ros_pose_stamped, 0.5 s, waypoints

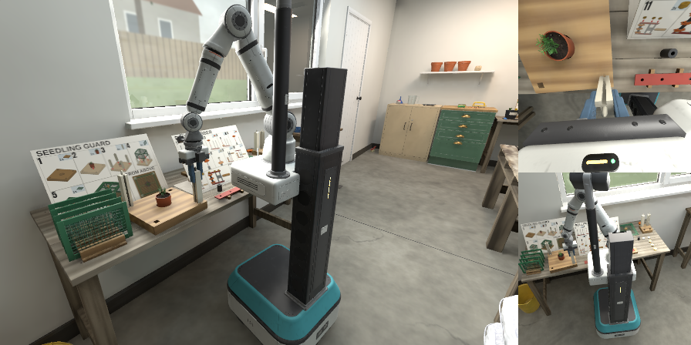R 178 352 858, 0 1 -100, 20 -98 -1, 26. Base. Camera -638 767 1209, 69 -64 -35, -68 -73 0
pose: {position: {x: 0.1783, y: 0.3518, z: 0.8578}, orientation: {x: -0.995, y: -0.100, z: -0.002, w: 0.004}}
gripper: {position: 0.0258}
base: {forward: 0.0000, left: 0.0000, turn_left: 0.000}

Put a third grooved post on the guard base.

pose: {position: {x: 0.1783, y: 0.3519, z: 0.8571}, orientation: {x: -0.995, y: -0.100, z: -0.002, w: 0.004}}
gripper: {position: 0.0438}
base: {forward: 0.0002, left: 0.0000, turn_left: 0.000}
